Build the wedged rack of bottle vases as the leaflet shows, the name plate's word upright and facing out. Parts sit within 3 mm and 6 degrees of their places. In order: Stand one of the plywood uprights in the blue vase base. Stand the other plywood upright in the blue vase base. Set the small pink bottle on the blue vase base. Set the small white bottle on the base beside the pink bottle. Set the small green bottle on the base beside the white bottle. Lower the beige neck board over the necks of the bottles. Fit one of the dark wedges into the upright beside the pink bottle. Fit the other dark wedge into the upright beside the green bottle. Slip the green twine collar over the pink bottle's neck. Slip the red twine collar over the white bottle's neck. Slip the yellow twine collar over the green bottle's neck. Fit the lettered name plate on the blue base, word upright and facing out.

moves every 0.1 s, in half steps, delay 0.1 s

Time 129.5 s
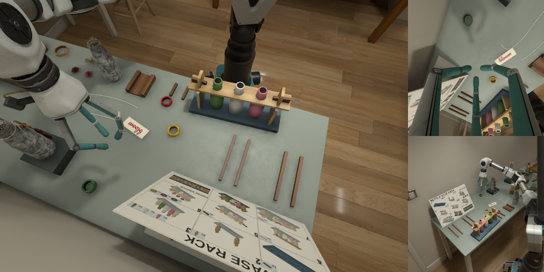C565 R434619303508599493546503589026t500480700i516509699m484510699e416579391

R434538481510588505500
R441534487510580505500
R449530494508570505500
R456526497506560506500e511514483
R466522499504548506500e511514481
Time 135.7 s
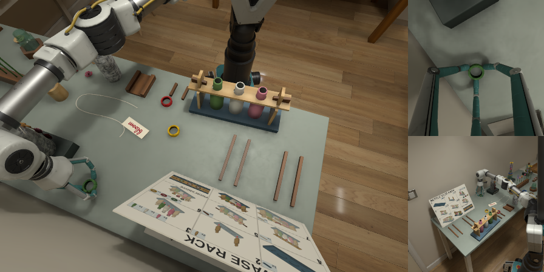C565 R406662285500600500597500523039t500475699i522513699m478513699e432592372

R515470511498500500500
R527446516494500502500
R544440527488502503500
R559456536484502503500
R569472541480502504500
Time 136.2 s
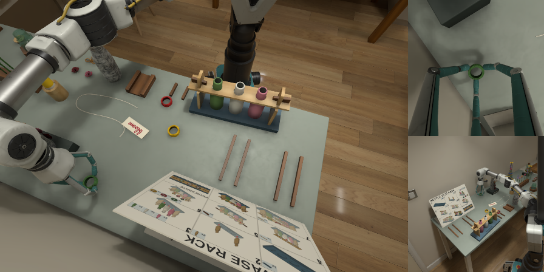C565 R412654287498600494597503523038t500475699i522513699m478513699e422590381

R586474547476502504500
R603470556472502504500
R613468563472502504500
R617468565472502502500
R619468563474502502500
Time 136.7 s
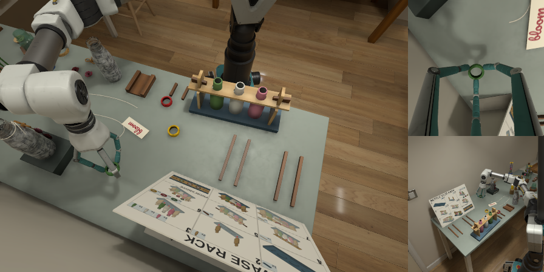C565 R432648297493596474597512519038t500475699i522513699m478513699e409592401

R619468563476502502500
R617466561478502502500
R617466559482502499500i498498500m503499500
R615466559486500499500e500490500
R615468557488500499500e507484487
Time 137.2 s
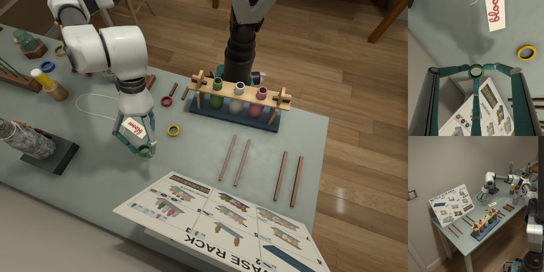C565 R457641309491591459598516515038t500476699i523513699m479513700e407591406

R615468557492500499500
R613468557496500496500
R613466557
R613466555502500496500
R613464555506500494500
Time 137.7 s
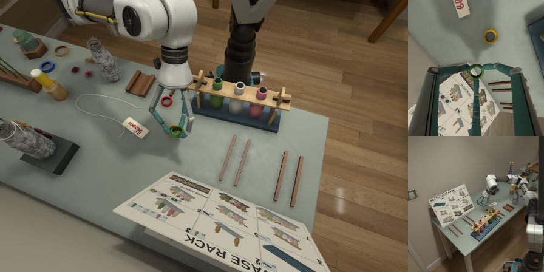C565 R482634321493589455598515514038t500476699i523513700m479513700e412587397

R612464553510500493500e543474434
R612464553513500491500e551472432
R612466553515500491500e557470431
R612466553517500491500e565472431
R612464551519498490500e569474432
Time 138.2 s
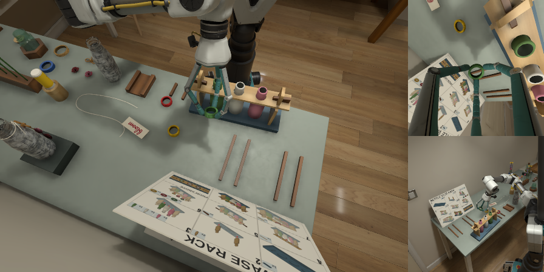C565 R506627333498593463599508515038t500476699i523513700m479513700e425580380

R612464551523498488500e571474438
R610464552525498488500i497499499m502498499
R610464552525500488500
R610468550525500488500e569468457
R591486541521500488500e552472472
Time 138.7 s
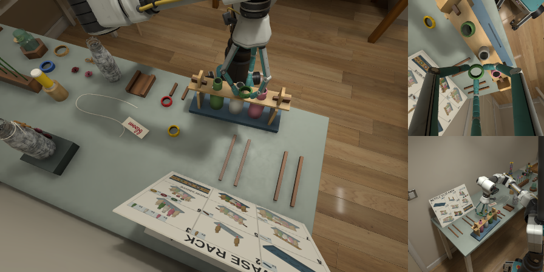C565 R531620345506598480599497516037t500476699i522513699m479513699e442574367

R565506531515500493500
R536514519
hold
R506502506502500498500
R502500504500500498500
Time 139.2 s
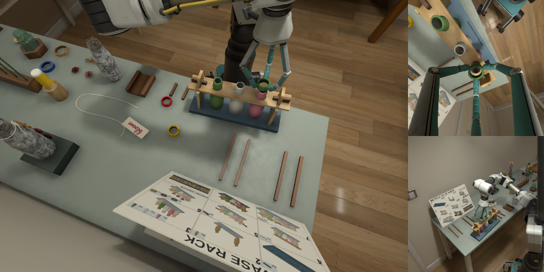C565 R540622349509599487599493516037t500476699i522513699m479513699e447572364

hold
hold
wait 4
R500498498
hold
hold
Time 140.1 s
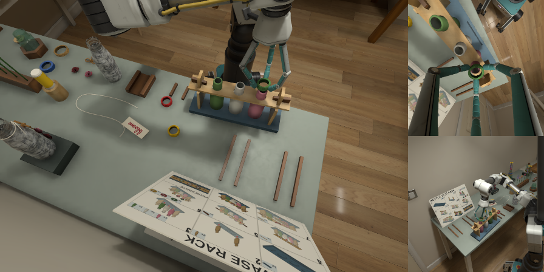C565 R540622349510599487598492516037t500476699i522513699m479513699e447572364

hold
hold
R502502500506500502500
R500504498510500501500
R500506498
R502506500504500500500
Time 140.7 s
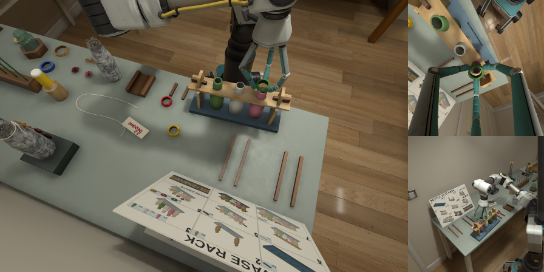C565 R539623349510599491598492515037t500476699i522513699m479513699e447573364

R504504502
R506502500502500500500
R508502495508500505500
R508502493515500513500e527488488
R510504493517500515500e533480487
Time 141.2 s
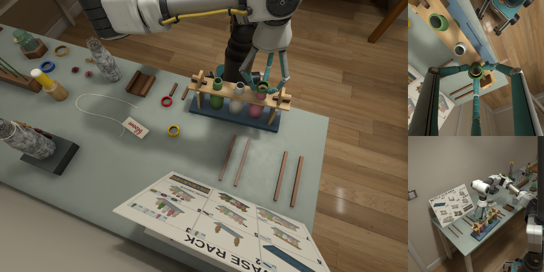C565 R540624348508600495599493515037t500476699i522513699m479513699e450573362

R508506495517500515500e533478489
R506512500513500511500e522482494
R504518498509500507500e512490497
R502522502e500492502
R502524502e496498502
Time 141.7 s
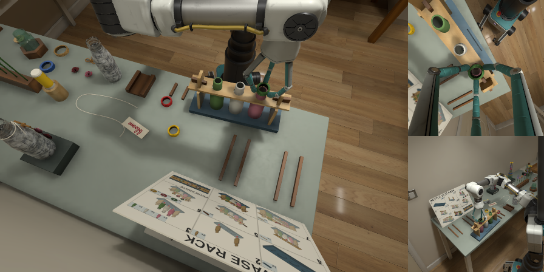C565 R540627348499600506599500515037t500476699i522513699m478513699e455569361

R500522502e494502502
R500516502
R500512502
hold
R502504502
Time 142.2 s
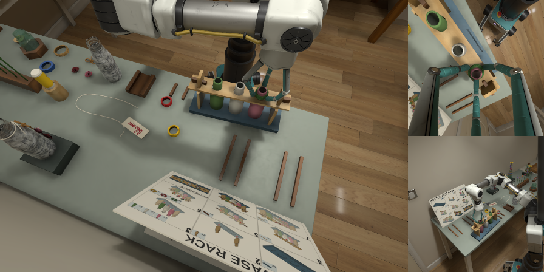C565 R540631348499600506599500515037t500476699i522513699m478513699e454569361

hold
hold
hold
hold
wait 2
Rt500501500i499499500m501500500
